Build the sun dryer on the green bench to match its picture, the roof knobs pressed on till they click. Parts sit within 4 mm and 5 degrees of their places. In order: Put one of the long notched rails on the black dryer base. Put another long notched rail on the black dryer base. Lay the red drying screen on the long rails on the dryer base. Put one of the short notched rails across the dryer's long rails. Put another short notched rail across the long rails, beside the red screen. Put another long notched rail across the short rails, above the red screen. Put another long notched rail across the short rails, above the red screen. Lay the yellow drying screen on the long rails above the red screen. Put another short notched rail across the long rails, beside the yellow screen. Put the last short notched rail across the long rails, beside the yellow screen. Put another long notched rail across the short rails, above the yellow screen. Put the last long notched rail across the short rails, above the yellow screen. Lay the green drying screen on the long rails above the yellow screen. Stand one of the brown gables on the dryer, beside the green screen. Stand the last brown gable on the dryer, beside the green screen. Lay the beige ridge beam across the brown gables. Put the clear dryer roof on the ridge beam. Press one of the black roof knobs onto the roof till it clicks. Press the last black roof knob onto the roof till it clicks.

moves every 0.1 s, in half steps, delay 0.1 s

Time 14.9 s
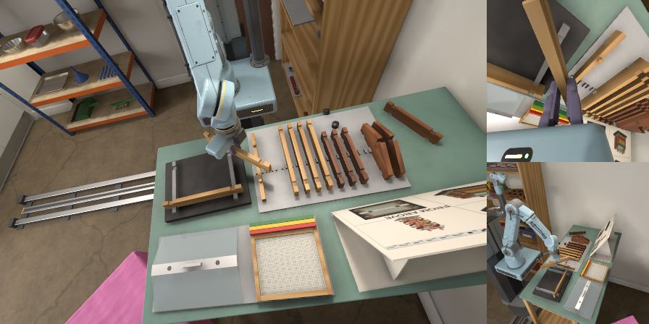C559 R465638338500600499553501585011e455527393

R424504509500444500500
R422506507500444500500
R422508507500444500500
R428512507500450500500
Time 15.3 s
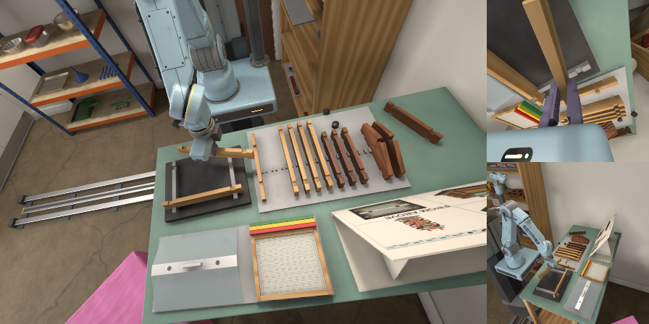C559 R449639340500600500513500599011e445526394

R437516507500460500500
R458520504500478500500
R477522501499492501500
R492516500
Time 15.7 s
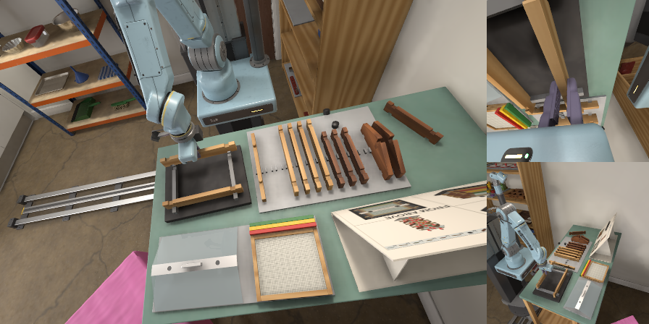C559 R435642341501600500484500599011e438527392

R497508500
R500502500
hold
hold
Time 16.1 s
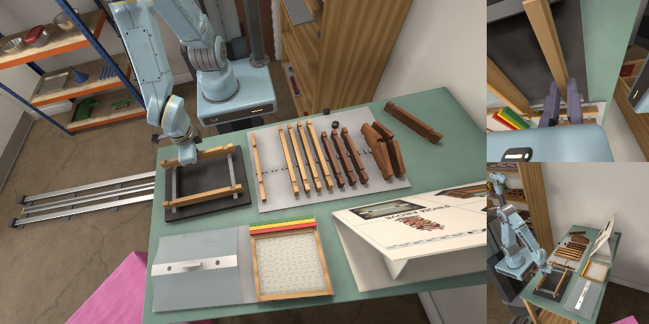C559 R434644341500600499483501599011e438528390

R503510500501500499500
R503522500
R500524500
R500520500
